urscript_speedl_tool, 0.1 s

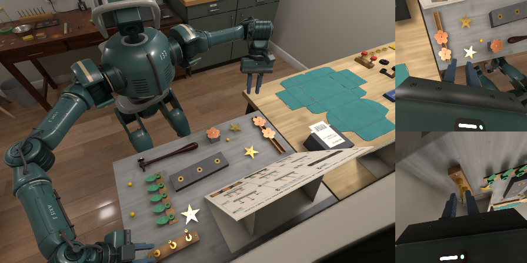R -148 618 50, 61 78 14, -23 0 97, 22. L 207 502 584, -1 93 -35, -100 0 2, 22. Base. Camera 694, -2 79 61, 100 2 0

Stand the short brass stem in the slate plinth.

speedl(in_tool([0.006, 0.007, 0.047, 0.00, 0.00, 0.00]), a=5) # right
rq_move(204) # right
speedl(in_tool([0.000, 0.000, 0.000, 0.00, 0.00, 0.00]), a=5) # left
rq_move(203) # left
set_base([0.000, 0.000, 0.00])
